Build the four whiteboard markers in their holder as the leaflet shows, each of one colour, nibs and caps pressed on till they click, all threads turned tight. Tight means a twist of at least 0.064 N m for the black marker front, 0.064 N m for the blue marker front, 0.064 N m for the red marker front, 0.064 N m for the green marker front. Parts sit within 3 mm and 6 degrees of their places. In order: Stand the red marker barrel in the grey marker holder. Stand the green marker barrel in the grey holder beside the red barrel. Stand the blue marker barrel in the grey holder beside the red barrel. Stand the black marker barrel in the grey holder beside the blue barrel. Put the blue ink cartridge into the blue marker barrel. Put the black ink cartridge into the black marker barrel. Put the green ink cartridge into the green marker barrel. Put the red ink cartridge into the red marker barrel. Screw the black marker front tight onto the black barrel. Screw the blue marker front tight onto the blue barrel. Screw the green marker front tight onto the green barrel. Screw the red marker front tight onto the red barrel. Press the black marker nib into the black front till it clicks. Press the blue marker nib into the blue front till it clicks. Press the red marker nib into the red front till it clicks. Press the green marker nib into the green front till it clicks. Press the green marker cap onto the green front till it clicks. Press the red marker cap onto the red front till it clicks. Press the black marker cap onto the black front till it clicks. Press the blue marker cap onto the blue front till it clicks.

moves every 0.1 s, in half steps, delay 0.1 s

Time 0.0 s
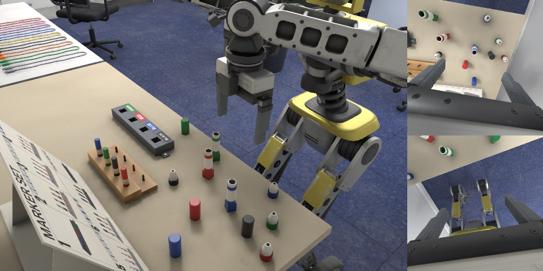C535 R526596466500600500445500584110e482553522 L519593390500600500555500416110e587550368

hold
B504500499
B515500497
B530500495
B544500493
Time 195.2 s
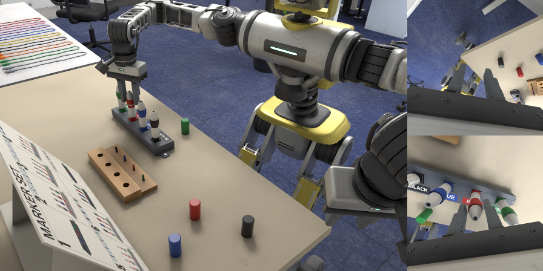C535 R445627476500600500407500536033e460577546 L555601337504592538401500511036e612559356

R500500500500500500486
hold
hold
hold
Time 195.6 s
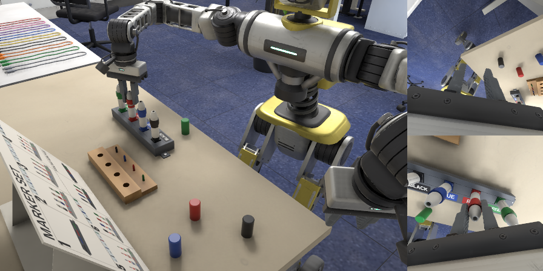C535 R445627476500600500407500535025e460577546 L555601337504592538401500511036e612559356

hold
R500500500500500500494
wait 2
R500500500500546500500
R500502500500594500500
R500502500500608500500
R500502500500608500500
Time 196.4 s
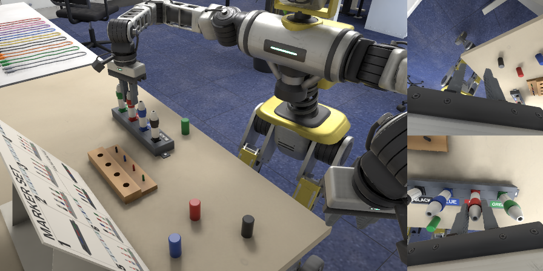C535 R445627476500600500418500557025e460577546 L555601337504592538401500511036e612559356

R500502500500610500500
R500502500500610500500
R501502502500610500500
R501502502500610500500
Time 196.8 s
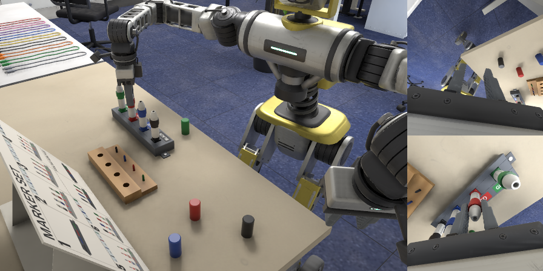C535 R445627476500600500497500600025e460576547 L555601337504592538401500511036e612559356

R500502500502610499500
R500502500502610499500
R501502502500608500500
R501502502500608500500
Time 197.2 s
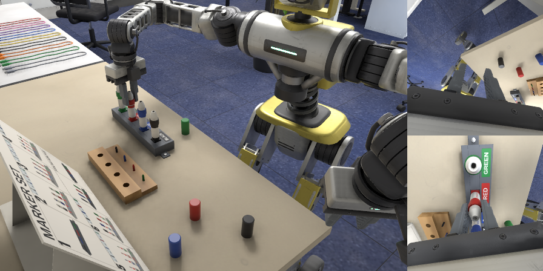C535 R445627476500600500573500568025e460577546 L555601337504592538401500511036e612559356

R500502500502610499500
R502502499502610499500
R502502499500610500500
R501502502500610500500
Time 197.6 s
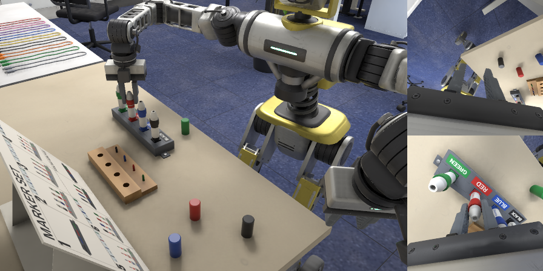C535 R445628476500600500600500492025e460577546 L555601337504592538401500511036e612559356

R500502500499608498500
R500502500499608498500
R502502499500610500500
R502502499502610499500
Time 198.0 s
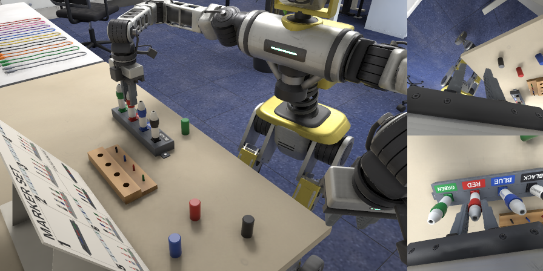C535 R445628476500600500569500428024e460576547 L555601337504592538401500511036e612559356

R500502500502610499500
R500502500500610500500
R500502500500610500500
R500502500500608500500
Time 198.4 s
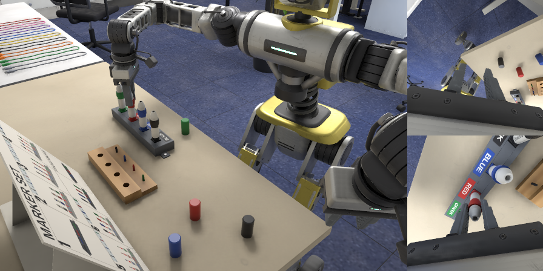C535 R445628476500600500482500402024e460576547 L555601337504592538401500511036e612559356

R500502500500608500500
R500502500500610500500
R500502500502610499500
R500502500502602499510
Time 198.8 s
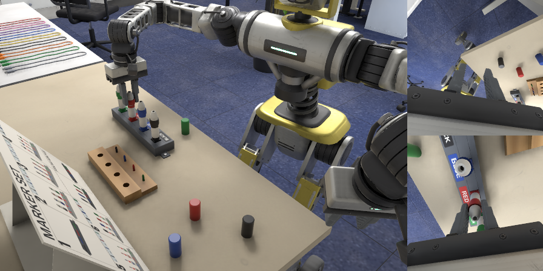C535 R445628476500600500415500447024e460576547 L555601337504592538401500511036e612559356

R500502500500564500509
R500500500500514500500
R500500500500456500500
R500500500500412500500
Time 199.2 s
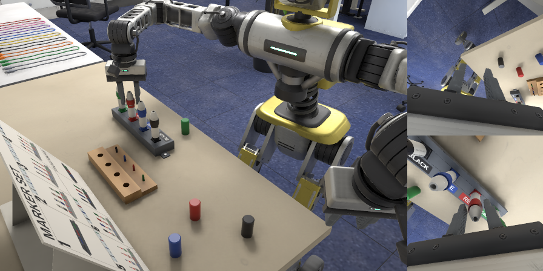C535 R445628476500600500400500493033e460577547 L555601337504592538401500511036e612559356

R500500500500394500500
R500500500500390500500
R500500500500390500500
R500500500499390498500
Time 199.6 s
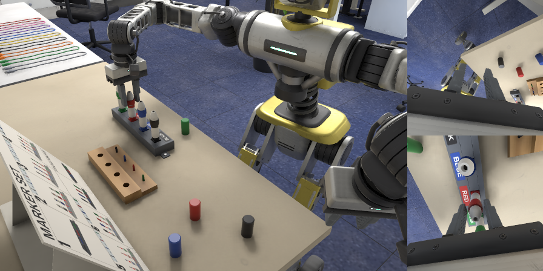C535 R445628476500600500432500426033e460577547 L555601337504592538401500511036e612559356

R500500500499390498500
R500498500498392501500
R500498500498392501500
R500500500500390500500
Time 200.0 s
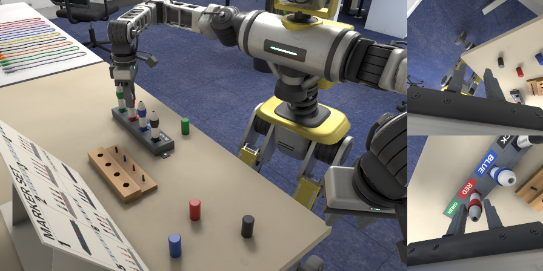C535 R445628476500600500509500400033e460576547 L555601337504592538401500511036e612559356

R500502500500390500500
R500500500500390500500
R500498500500390500500
R500500500500390500500
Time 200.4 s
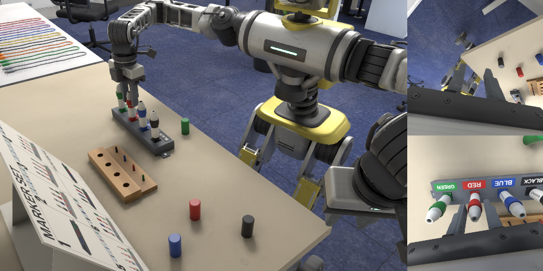C535 R445628476500600500580500440033e460577547 L555601337504592538401500511036e612559356

R500500500500392500500
R500500500499392498500
R500500500499390498500
R500500500500390500500
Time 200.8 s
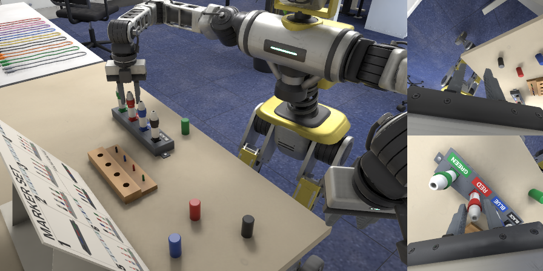C535 R445628476501600500598500519033e460577547 L555601337504592538401500511036e612559356

R500500500500390500500
R500500500500390500500
R500500500500392500500
R500500500500392500500
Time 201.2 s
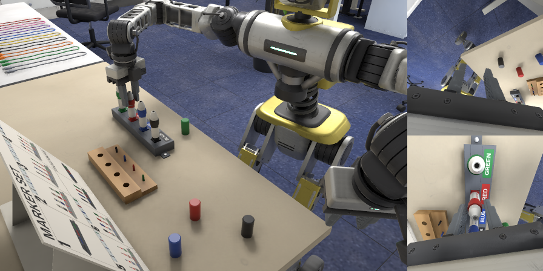C535 R445628476500600500551500586033e460577547 L555601337504592538401500511036e612559356

R500500500499390498500
R500500500499390498500
R500500500500390500500
R500500500500390500500
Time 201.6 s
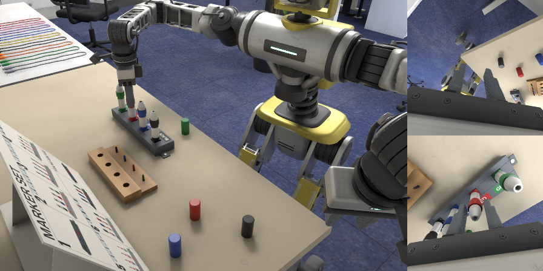C535 R445628476501600500471501596033e460577547 L555601337504592538401500511036e612559356

R500500500500392500500
R500498500500400500500
R500500500500436500500
R500500500
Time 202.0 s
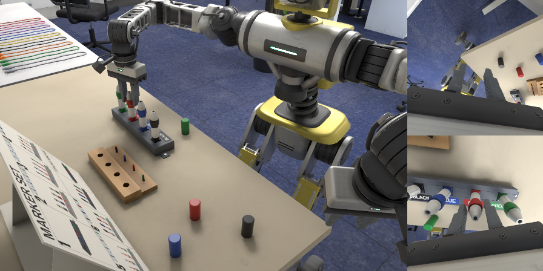C535 R445628476500600500411500545033e460577546 L555601337504592538401500511036e612559356

hold
R500500500500500500486
hold
hold
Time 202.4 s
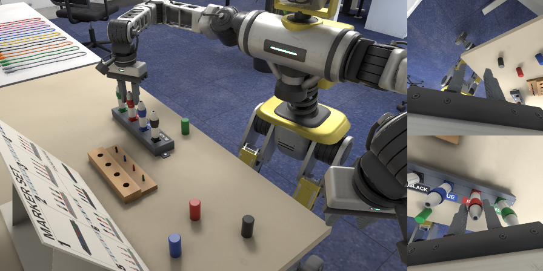C535 R445628476500600500407500536031e460577546 L555601337504592538401500511036e612559356

hold
R500500500500500500494
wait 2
R500500500500546500500
R500500500500594500500
R500502500500608500500
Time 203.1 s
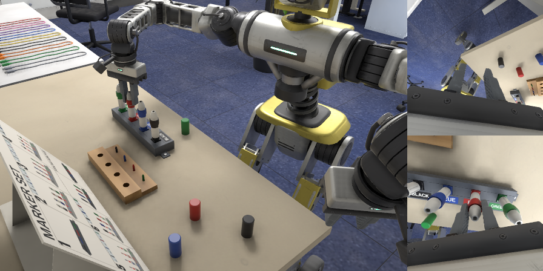C535 R445628476500600500418500557025e460577546 L555601337504592538401500511036e612559356

R500502500500610500500
R500500500500610500500
R500502500500610500500
R500502500500610500500
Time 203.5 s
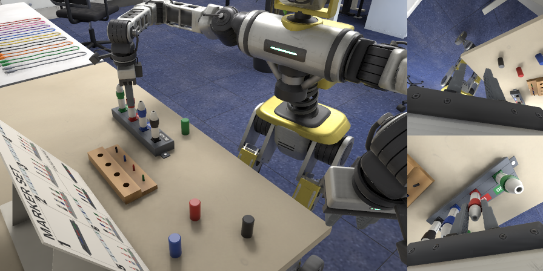C535 R445628476500600500487500599025e460577547 L555601337504592538401500511036e612559356

R500502500500608500500
R500502500502608499500
R501502502502610499500
R501502502500610500500
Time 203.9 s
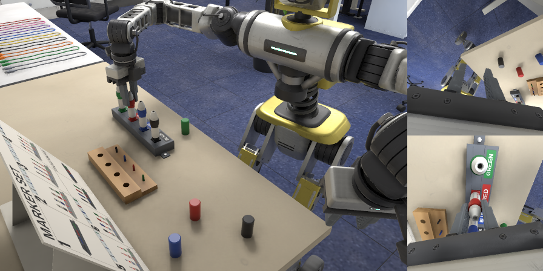C535 R445628476500600500565500576025e460577547 L555601337504592538401500511036e612559356

R501502502500610500500
R500502500502610499500
R500502500502608499500
R502502499502608499500
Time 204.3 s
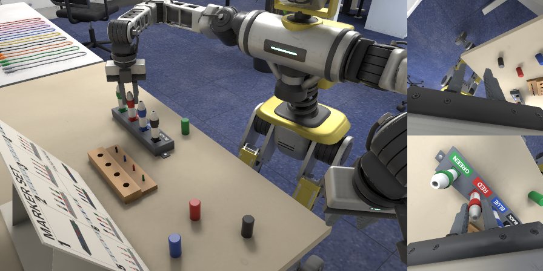C535 R445628476500600500600500502025e460576547 L555601337504592538401500511036e612559356

R503502500500610500500
R500502500500610500500
R500502500500610500500
R500502500502610499500
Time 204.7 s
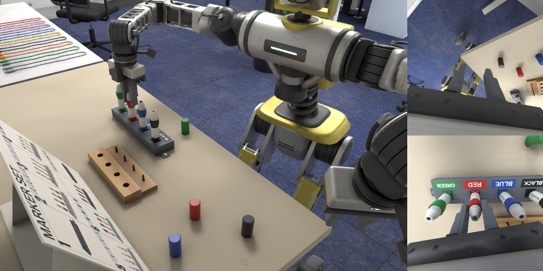C535 R445628476500600500569500428025e460576547 L555601337504592538401500511036e612559356

R500502500500610500500
R500502500500610500500
R500502500500608500500
R500502500500608500500
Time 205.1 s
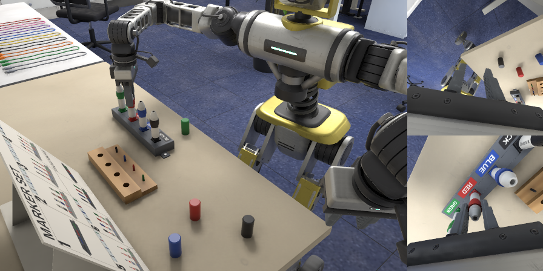C535 R445628476500600500492500400025e460577547 L555601337504592538401500511036e612559356

R500502500500610500500
R500502500500610500500
R500502500500610500500
R500502500502610499500
